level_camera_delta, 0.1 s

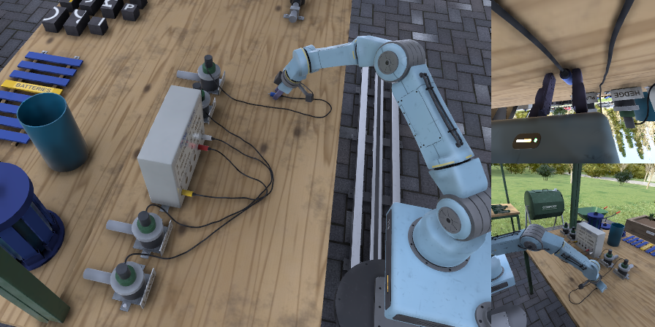R 134 1003 1021, -40 91 11, -25 1 -97, 28. Camera 1018, 2 81 58, 100 -2 0

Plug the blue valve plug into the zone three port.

R500500500500500500472
